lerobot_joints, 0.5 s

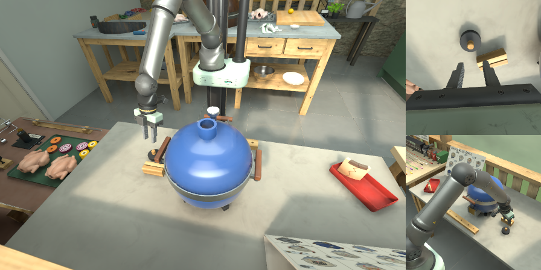R joints 10 45 -4 97 5 23 0, 627 -139 118, 25 -7 -97, 29 96 0, 36. Torso joints 582. Base. Camera 1109 236 644, -70 -21 -68, -25 97 -4
{"j1.pos": 9.8, "j2.pos": 45.0, "j3.pos": -4.3, "j4.pos": 97.2, "j5.pos": 5.1, "j6.pos": 23.1, "j7.pos": -0.1, "grip.pos": 33, "t1.pos": 582.0, "forward.pos": 0.0, "left.pos": 0.0, "turn_left.pos": 0.0}

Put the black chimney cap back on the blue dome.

{"j1.pos": 11.8, "j2.pos": 49.5, "j3.pos": -2.6, "j4.pos": 96.6, "j5.pos": 5.0, "j6.pos": 19.1, "j7.pos": -2.4, "grip.pos": 33, "t1.pos": 582.0, "forward.pos": 0.0, "left.pos": 0.0, "turn_left.pos": 0.0}
